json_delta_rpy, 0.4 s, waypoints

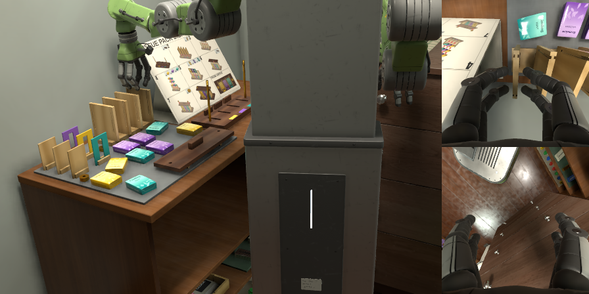R 368 -194 149, -1 0 -100, 87 50 0, 126, tips 18 -74 147, 18 74 147, -18 74 147, -18 -74 147. L 456 605 152, 7 -3 -100, -93 36 -7, 22, tips 18 19 146, 18 -19 146, -18 -18 147, -18 18 147. Base. Camera -1168 -39 672, 89 20 -41, 19 -98 -7

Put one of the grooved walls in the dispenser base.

{"right": {"position": {"x": 0.1, "y": -0.1, "z": 0.0}}, "left": {"position": {"x": 1.2, "y": 0.3, "z": -21.7}, "rotation": {"roll": 0.1, "pitch": 0.0, "yaw": 0.0}, "index": {"index_x": 0.0, "index_y": 0.0, "index_z": 0.1}, "middle": {"middle_x": 0.0, "middle_y": -0.3, "middle_z": 0.1}, "ring": {"ring_x": 0.0, "ring_y": 0.3, "ring_z": 0.1}}}
